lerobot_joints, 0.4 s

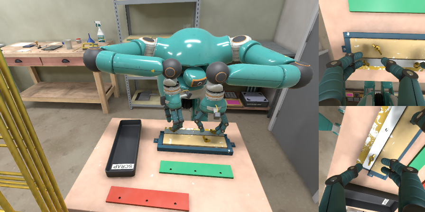R joints 104 56 -75 118 95 -85 56, 407 -88 78, 1 2 -100, 88 48 2, 42, tips 0 -30 146, 12 29 146, -12 29 146. L joints 95 44 -63 106 -91 99 -12, 439 61 77, -1 2 -100, -5 -100 -2, 42, tips 0 30 146, 12 -29 147, -12 -29 147. Torso joints 443. Base. Camera 980 -70 525, -84 -10 -53, -10 99 -4
{"right_j1.pos": 103.8, "right_j2.pos": 55.8, "right_j3.pos": -75.3, "right_j4.pos": 117.8, "right_j5.pos": 94.7, "right_j6.pos": -85.0, "right_j7.pos": 55.8, "right_grip.pos": 34, "right_thumb_x.pos": 0.0, "right_thumb_y.pos": -30.3, "right_thumb_z.pos": 145.6, "right_index_x.pos": 11.5, "right_index_y.pos": 29.0, "right_index_z.pos": 146.4, "right_middle_x.pos": -11.5, "right_middle_y.pos": 29.0, "right_middle_z.pos": 146.4, "left_j1.pos": 95.3, "left_j2.pos": 44.4, "left_j3.pos": -62.5, "left_j4.pos": 105.8, "left_j5.pos": -91.3, "left_j6.pos": 99.0, "left_j7.pos": -11.8, "left_grip.pos": 33, "left_thumb_x.pos": 0.0, "left_thumb_y.pos": 30.1, "left_thumb_z.pos": 145.6, "left_index_x.pos": 11.5, "left_index_y.pos": -29.2, "left_index_z.pos": 146.9, "left_middle_x.pos": -11.5, "left_middle_y.pos": -28.9, "left_middle_z.pos": 146.7, "t1.pos": 442.8, "forward.pos": 0.0, "left.pos": 0.0, "turn_left.pos": 0.0}

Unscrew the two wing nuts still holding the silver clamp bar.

{"right_j1.pos": 104.0, "right_j2.pos": 55.0, "right_j3.pos": -75.7, "right_j4.pos": 117.4, "right_j5.pos": 94.8, "right_j6.pos": -85.7, "right_j7.pos": 58.2, "right_grip.pos": 34, "right_thumb_x.pos": 0.0, "right_thumb_y.pos": -30.3, "right_thumb_z.pos": 145.6, "right_index_x.pos": 11.5, "right_index_y.pos": 29.4, "right_index_z.pos": 146.3, "right_middle_x.pos": -11.5, "right_middle_y.pos": 29.4, "right_middle_z.pos": 146.3, "left_j1.pos": 94.2, "left_j2.pos": 47.4, "left_j3.pos": -62.0, "left_j4.pos": 111.4, "left_j5.pos": -91.0, "left_j6.pos": 98.6, "left_j7.pos": -44.6, "left_grip.pos": 34, "left_thumb_x.pos": 0.0, "left_thumb_y.pos": 30.9, "left_thumb_z.pos": 145.4, "left_index_x.pos": 11.5, "left_index_y.pos": -29.5, "left_index_z.pos": 147.0, "left_middle_x.pos": -11.5, "left_middle_y.pos": -29.2, "left_middle_z.pos": 146.7, "t1.pos": 443.0, "forward.pos": 0.0, "left.pos": 0.0, "turn_left.pos": 0.0}
